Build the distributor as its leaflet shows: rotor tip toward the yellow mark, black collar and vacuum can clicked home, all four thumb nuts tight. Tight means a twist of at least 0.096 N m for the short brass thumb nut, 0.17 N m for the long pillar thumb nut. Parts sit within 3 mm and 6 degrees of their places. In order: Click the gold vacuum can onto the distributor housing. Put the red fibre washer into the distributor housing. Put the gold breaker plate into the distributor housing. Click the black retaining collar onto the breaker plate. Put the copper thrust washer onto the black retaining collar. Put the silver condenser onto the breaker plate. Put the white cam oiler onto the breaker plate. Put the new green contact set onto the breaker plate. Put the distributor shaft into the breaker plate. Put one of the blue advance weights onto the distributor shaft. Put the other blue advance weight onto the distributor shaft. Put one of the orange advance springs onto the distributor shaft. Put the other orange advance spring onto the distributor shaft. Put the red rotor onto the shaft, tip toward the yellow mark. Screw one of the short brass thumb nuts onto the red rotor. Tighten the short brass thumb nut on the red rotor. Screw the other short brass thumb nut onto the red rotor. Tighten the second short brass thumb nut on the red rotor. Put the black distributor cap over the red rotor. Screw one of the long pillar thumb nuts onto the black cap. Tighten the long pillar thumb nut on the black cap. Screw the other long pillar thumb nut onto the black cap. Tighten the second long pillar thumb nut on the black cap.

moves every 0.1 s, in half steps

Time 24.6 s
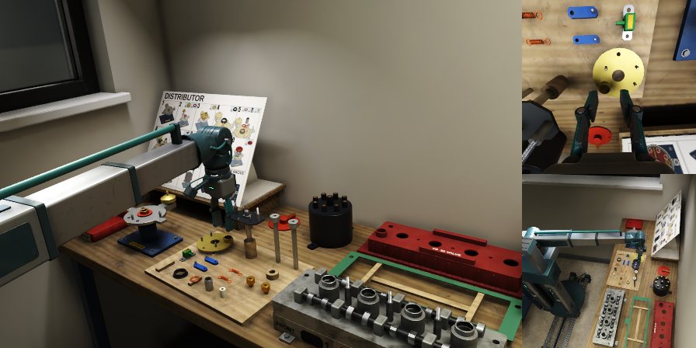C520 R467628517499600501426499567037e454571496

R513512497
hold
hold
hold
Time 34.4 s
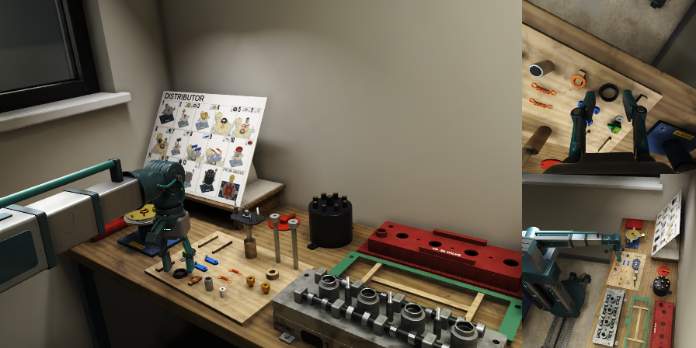C520 R441637483500600500402500521046e428579462

hold
hold
hold
R500500500500500500475
hold
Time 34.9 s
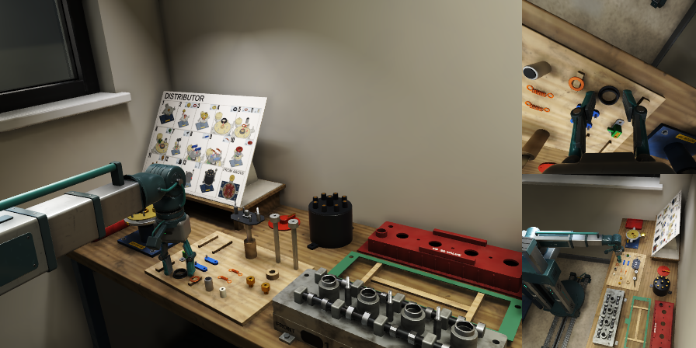C520 R441639484500600500402500521046e429581462

hold
hold
hold
hold
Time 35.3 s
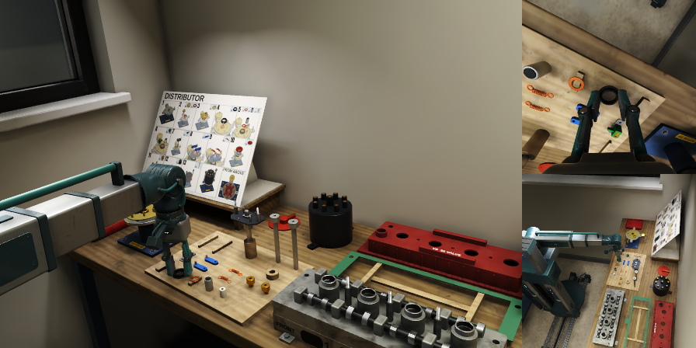C520 R441639484500600500402500521030e429581462

hold
hold
hold
hold
R498488501
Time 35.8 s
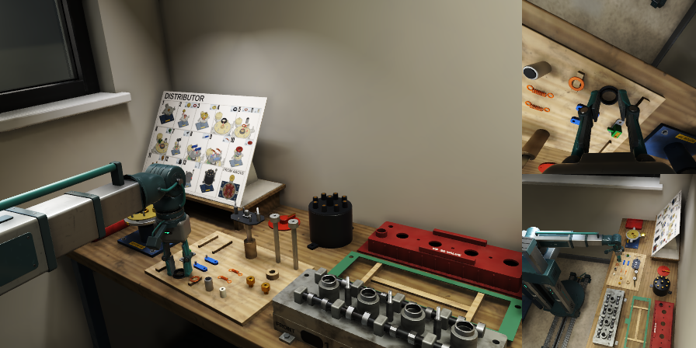C520 R441639484500600500402500521030e429581462

R497474505500496500500
R487448519500486500500
R478426538500474500500
R462412563500458500500
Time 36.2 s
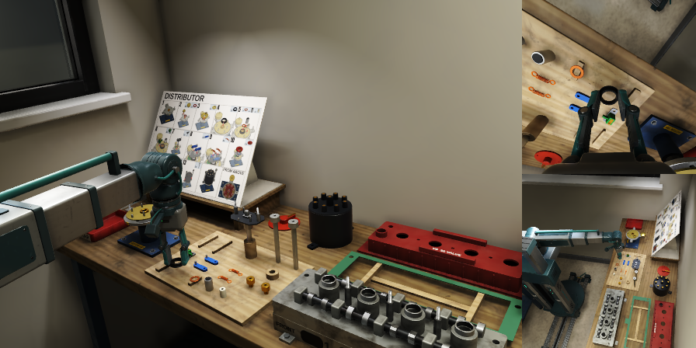C520 R439631487500600500401500513030e427575464

R449408585500444500500
R440412601500432500500
R433418612500424500500
R429428619500420500500
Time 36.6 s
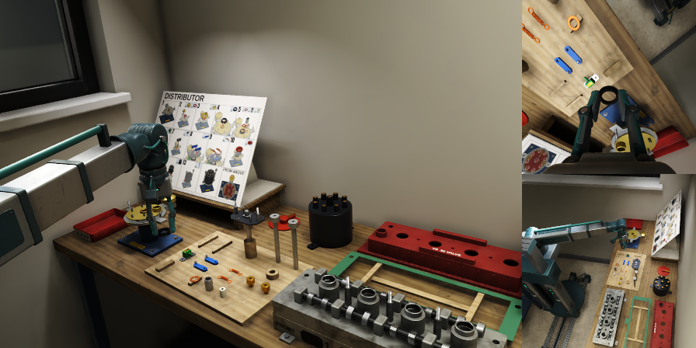C520 R430617502500600500403500478030e421563477

R426438621500418500500
R424452625500414500500
R422466627501414502500
R429490619501418502500
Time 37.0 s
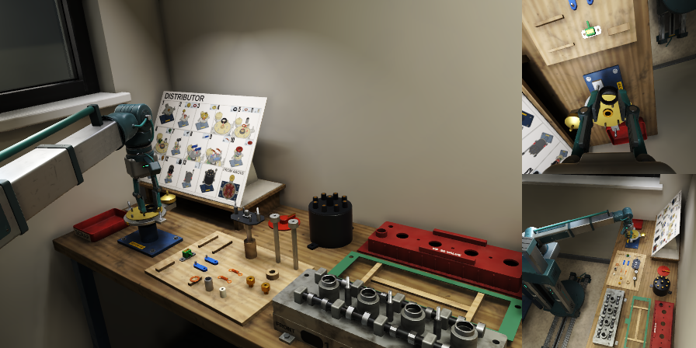C520 R418610522500600500422500437030e411556496

R437512604501430502500
R456528574500450500500
R472534544500470500500
R487528519
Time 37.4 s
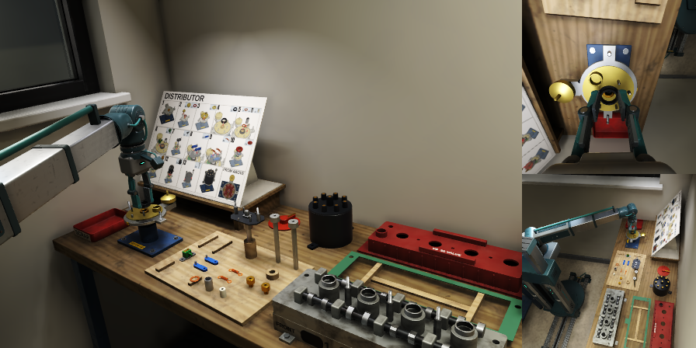C520 R411614533500600500442500418030e405558509

hold
hold
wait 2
R500502500
R501504502
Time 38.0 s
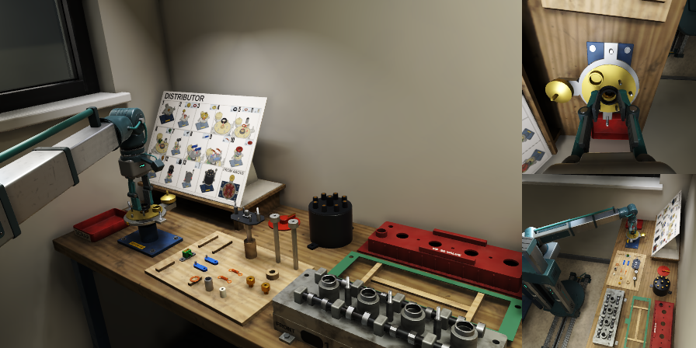C520 R410615533500600500443500418030e404560509

R501506502
R501508502
R500510500
R500510500
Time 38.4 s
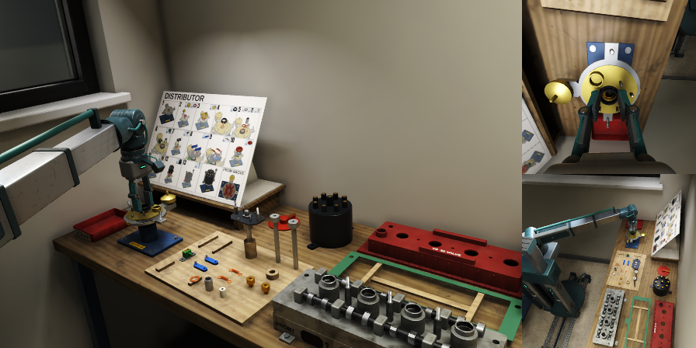C520 R411616534500600500443500418030e404561510

R500508500
hold
hold
hold
R500506500
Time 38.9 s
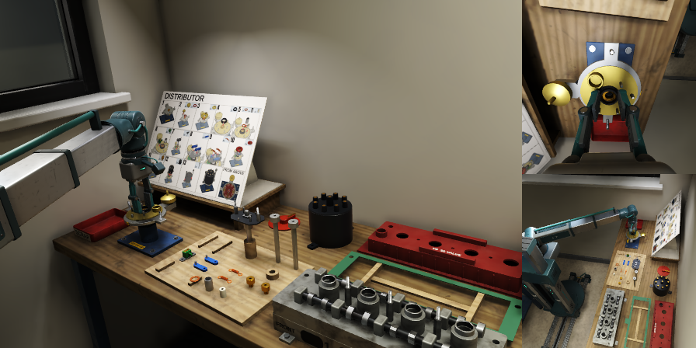C520 R411617534500600500443500418030e404562510

R500512500
R500518500
R500522500
R500528500
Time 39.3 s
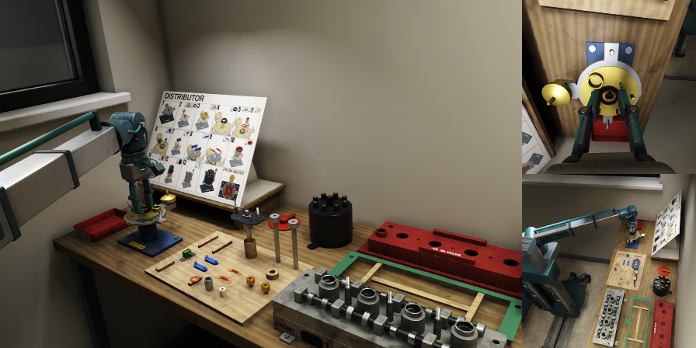C520 R411617534500600500443500418030e404562510

R500530500
R500532500
hold
hold
R500520500
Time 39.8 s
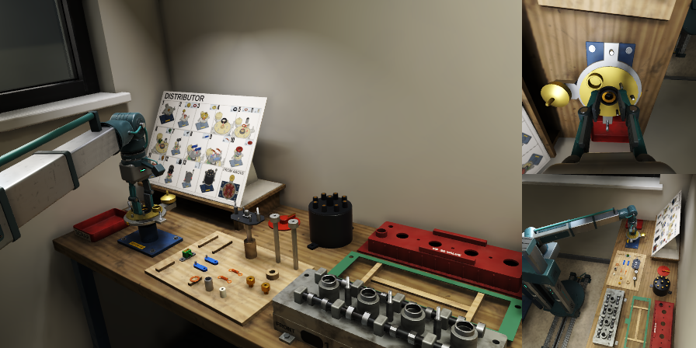C520 R411618533500600501443501418030e404563510

R500512500
R500504500
R500498500
R500496500
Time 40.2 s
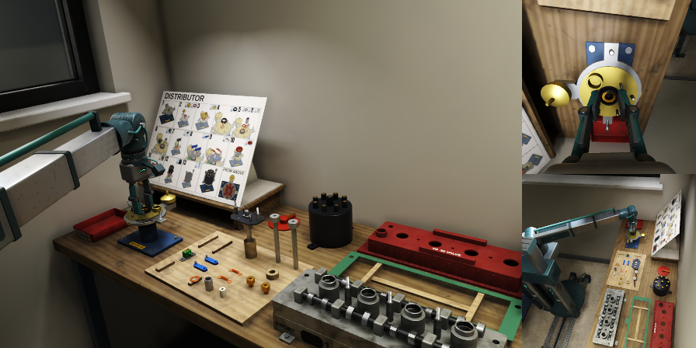C520 R411618534500600500443500418030e404563509

hold
hold
R500496500500500500510
R500496500500500500508
hold
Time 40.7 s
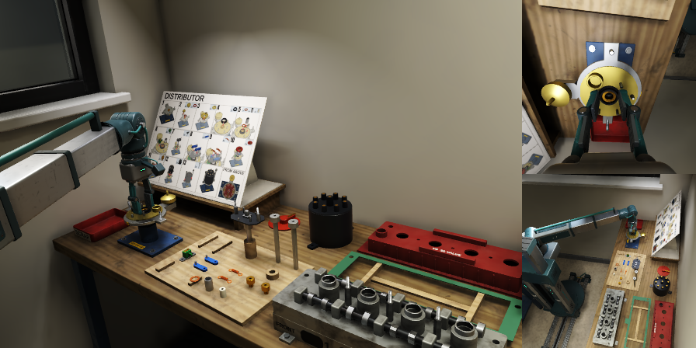C520 R411617534500600500443500418036e404562509

hold
hold
R500500500
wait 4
R502482499
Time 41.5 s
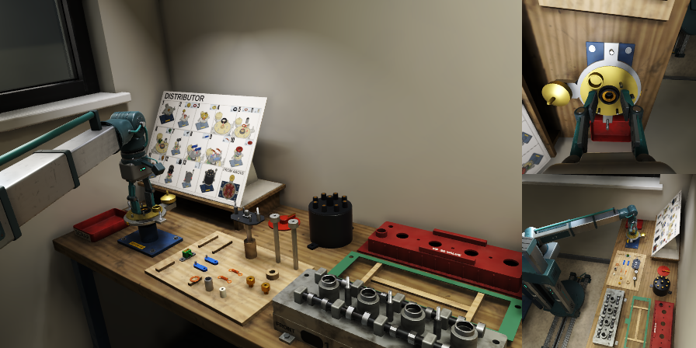C520 R411617534500600500443500418038e404562509

R506466492500506500500
R525456462500530500500
R549460428500558500500
R568480398500584500500
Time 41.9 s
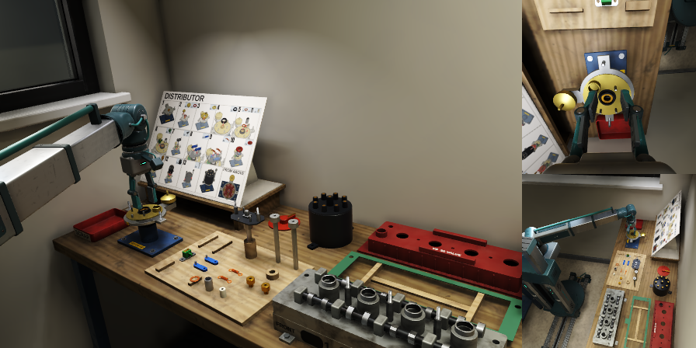C520 R415611527500600500430500429038e407557505

R580502382500596500500
R583524376500602500500
R585538375500602500500
R583546376500602500500
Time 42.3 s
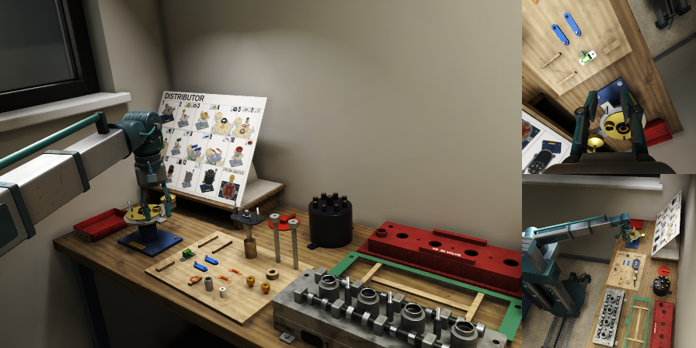C520 R428614508500600501403500475038e417559487

R582552378498602501500
R581554381500600500500
R581558381499600498500
R580564382499598498500
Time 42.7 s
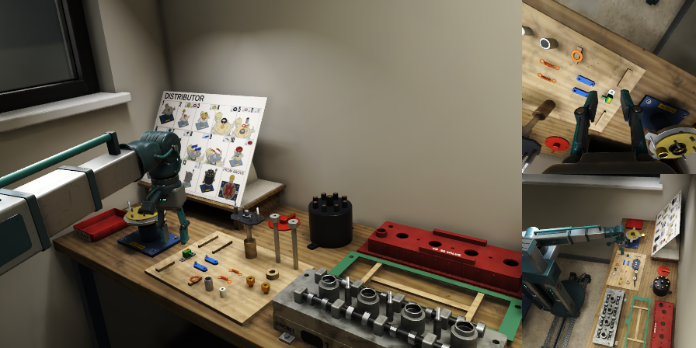C520 R441623490500600500404500529038e428566469

R575564389499592498500
R561558409500576500500
R544546432500556500500
R527530461
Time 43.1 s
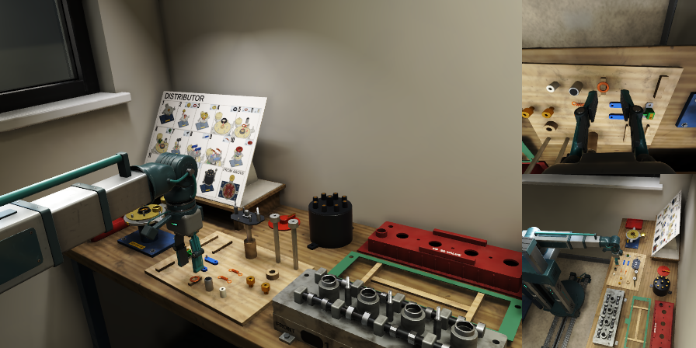C520 R450632476500600501423499564038e436574455

R513516481499516498500
hold
hold
hold
hold
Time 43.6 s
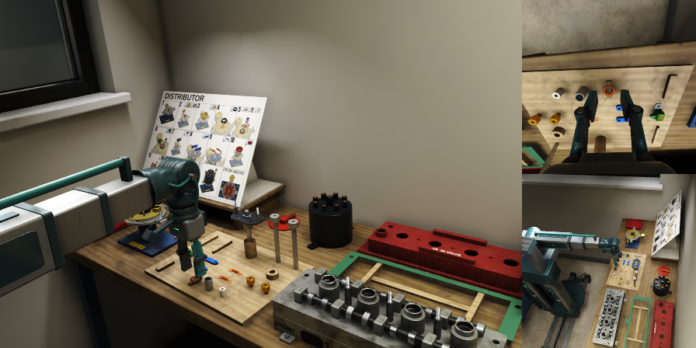C520 R451633474500600500426500567038e437576453

R500510500
R500520500
R500528500
R500528500
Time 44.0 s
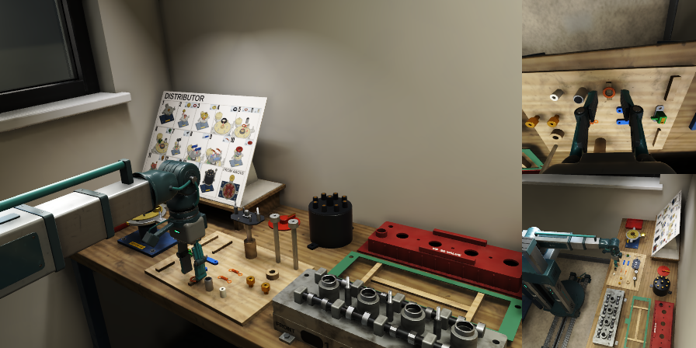C520 R451635474500600500426500567038e437578454

R498522501
hold
hold
hold
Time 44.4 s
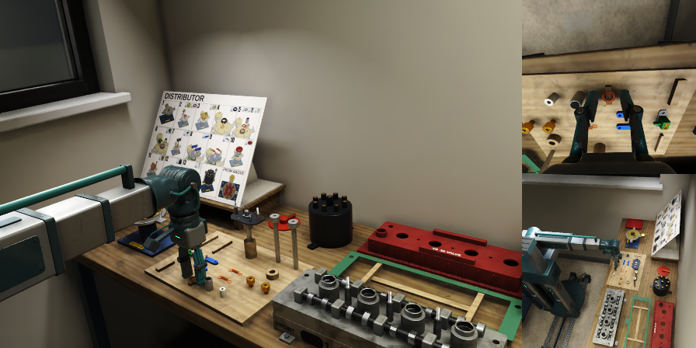C520 R451638474500600500426500567038e436580454

R500500500500500500475
hold
hold
hold
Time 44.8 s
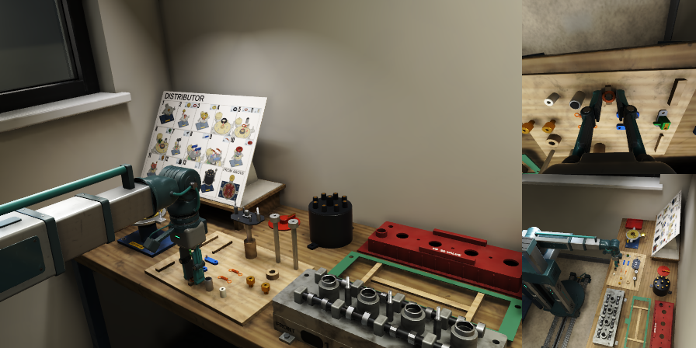C520 R451638474500600500426500567023e436580454

hold
hold
hold
hold
R498490501500498500500
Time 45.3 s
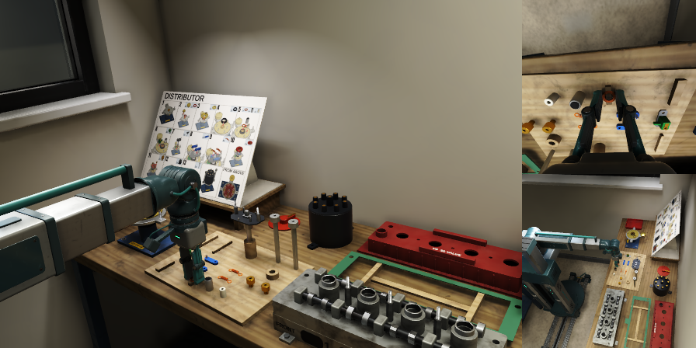C520 R451638474500600500426500567022e436580454

R495478507500494500500
R484460524500480500500
R470444545500464500500
R453434571498444501500
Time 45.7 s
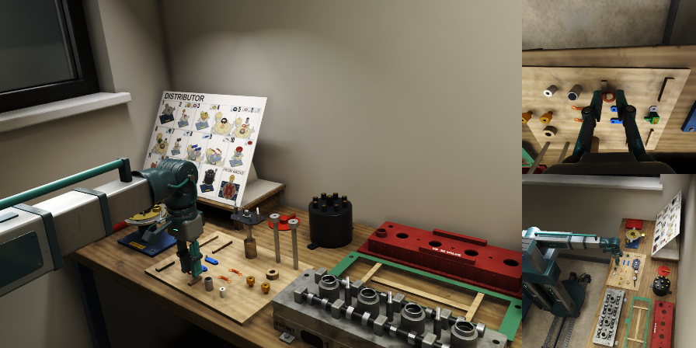C520 R449633477500600500421500561022e435576456

R439428588500426500500
R429428605500414500500
R423430613501406502500
R420436615501404502500
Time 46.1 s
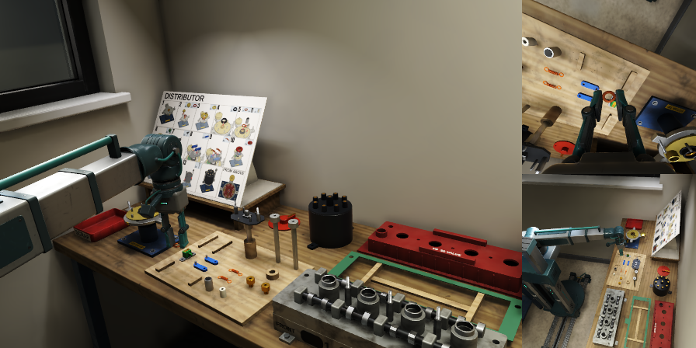C520 R439622492501600500403501523022e427566470

R419440619501402502500
R417446621500400500500
R416452622500398500500
R415462625500396500500
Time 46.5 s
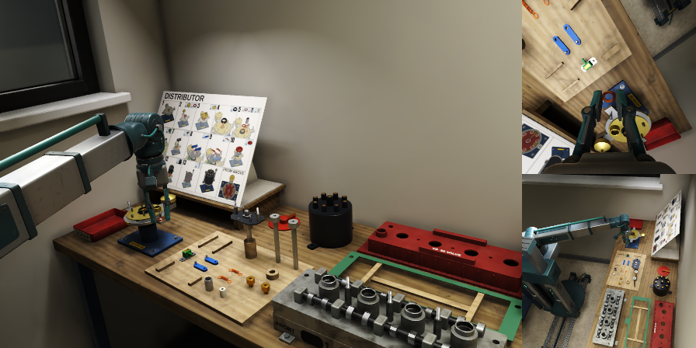C520 R426613511500600500405500470022e417559487

R414474623500396500500
R423494613501406502500
R434512595501420502500
R456526565501446502500
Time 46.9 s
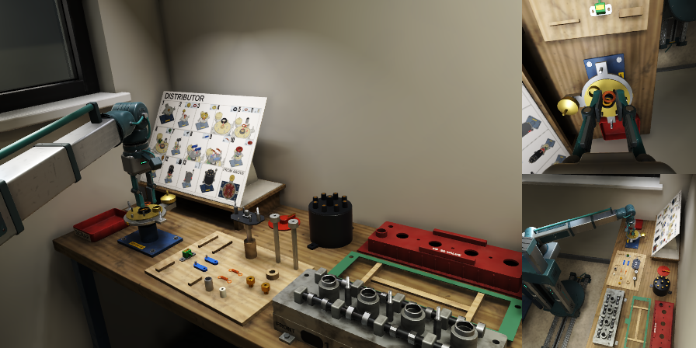C520 R414611529500600500432500427022e407556505

R472530538501468502500
R488522516
R494512505500494500500
hold
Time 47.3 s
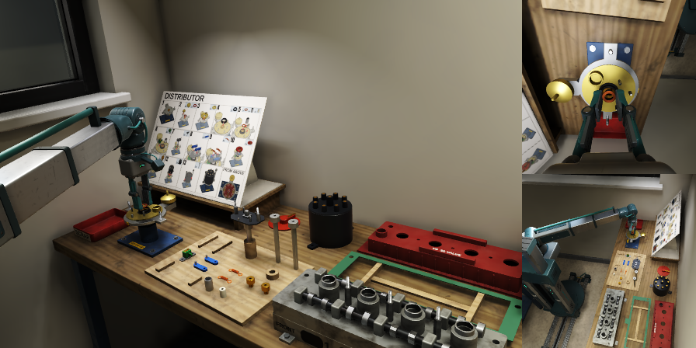C520 R411614533500600500443500418022e405560509

hold
hold
R501502502
R501506502
R501508502
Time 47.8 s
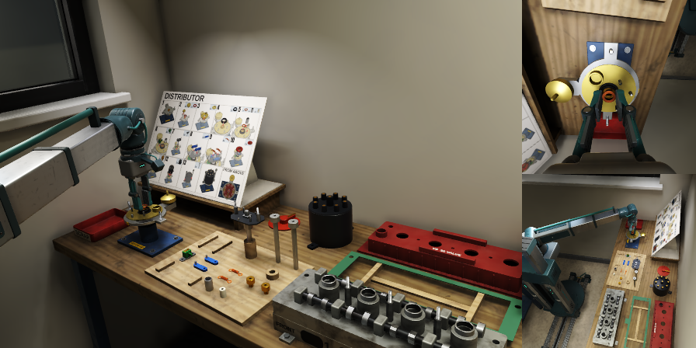C520 R411615534500600500443500418022e404560509

R500508500
R500506500
hold
hold
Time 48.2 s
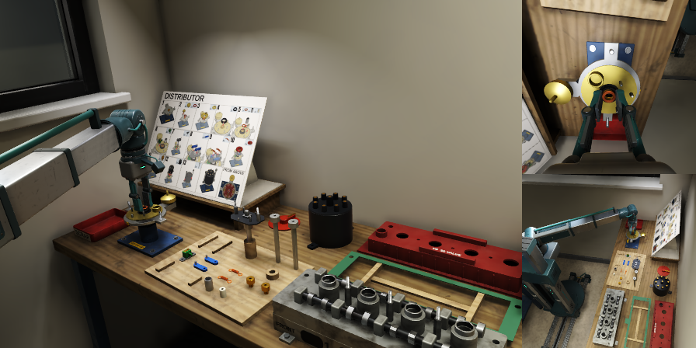C520 R411616534500600500443500418022e404561509

hold
hold
R500502500500500500510
R500500500500500500507
hold
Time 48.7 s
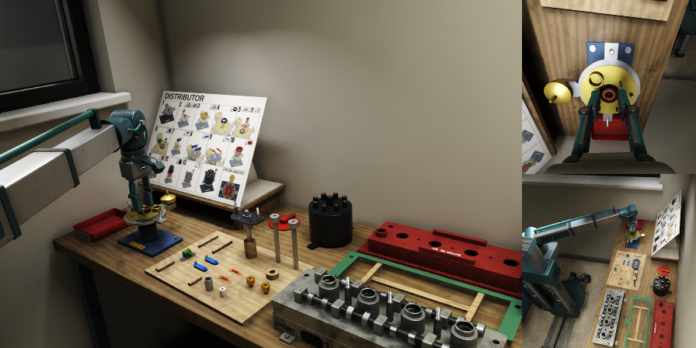C520 R411616534500600500443500418030e404561509

hold
R500500500
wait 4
R503488495
R509476486500502500500
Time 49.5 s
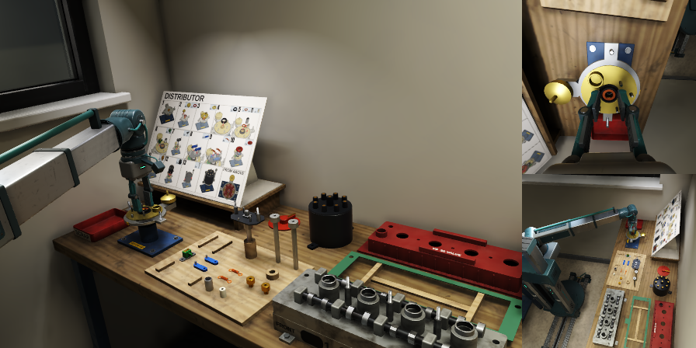C520 R411615533500600500443500418029e404561509

R529466461500508500500
R551466431500514500500
R571478403500520500500
R583492385500524500500
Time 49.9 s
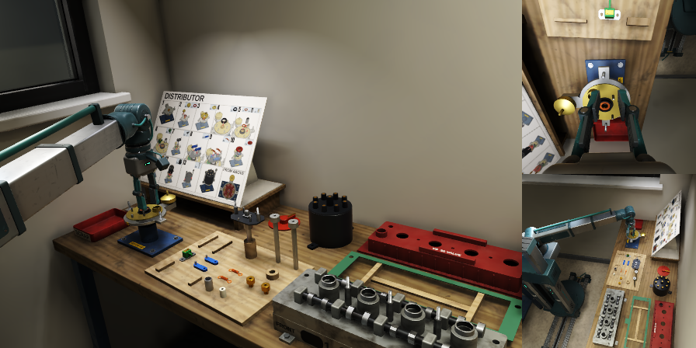C520 R419611523500600500437500422029e410557501

R587508378500526500500
R590518375500526500503
R590526375500526500500
R590530375499526498500
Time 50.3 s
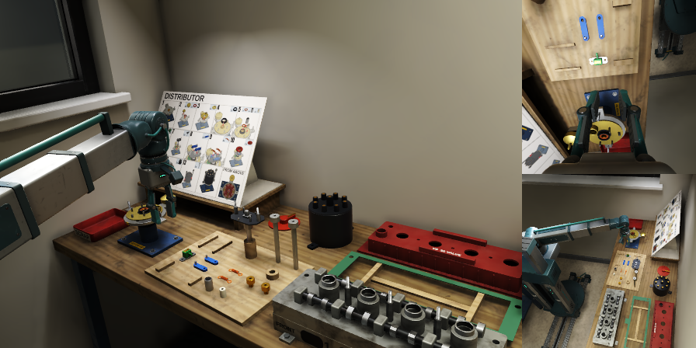C520 R433613504499600501427500432032e421558483

R589536377499524498500
R589538377499524498500
R589542380500524500500
R589544380500526500500
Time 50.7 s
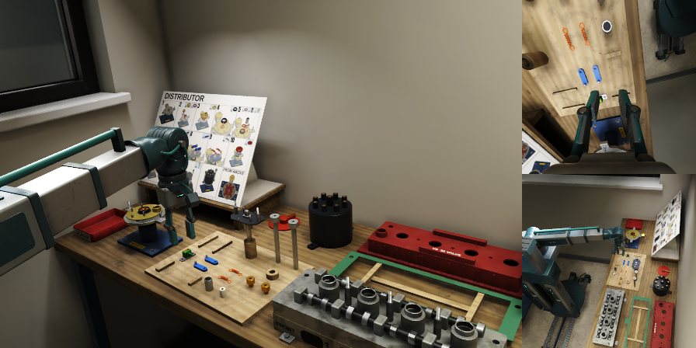C520 R446619485500600501419500442032e432563465

R584546384499524498500
R576546393499522498500
R559540416499516498500
R544534440500512500500
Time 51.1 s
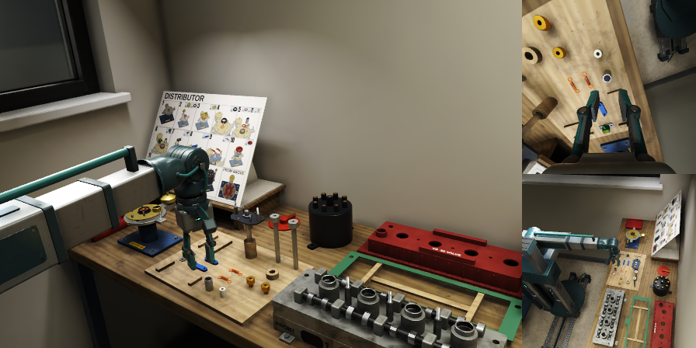C520 R458626469500600501413500451032e442569450

R523522466
R512512484
R503504495499502498500
R502502499
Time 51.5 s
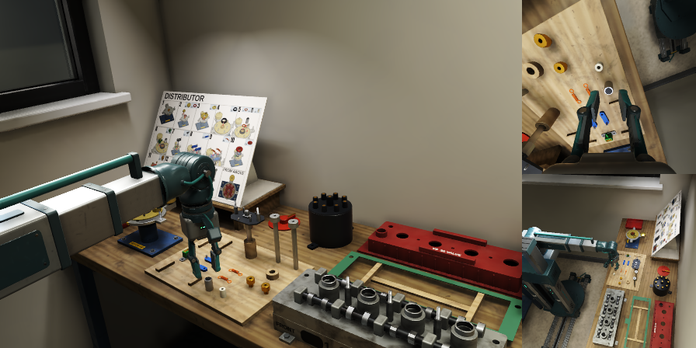C520 R460628466500600501412500453032e444572446

hold
hold
R500506500
R500514500
R500530500
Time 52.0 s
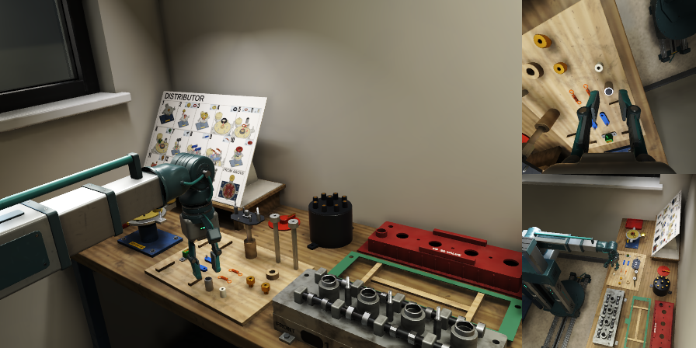C520 R460629466500600500411500454032e444572446

R500540500
R500540500
R500532500
R500520500
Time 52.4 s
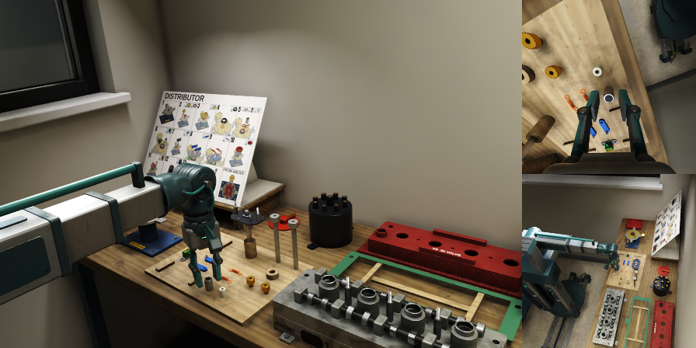C520 R460635466500600500411500454032e444577446

hold
hold
hold
R500500500500500500477
hold
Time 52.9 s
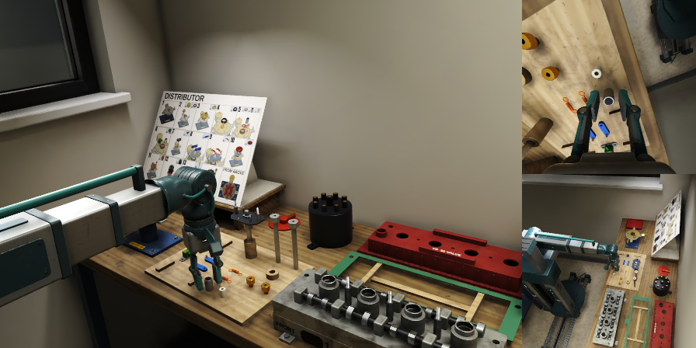C520 R460636466500600500411500454032e444578446

hold
hold
hold
hold
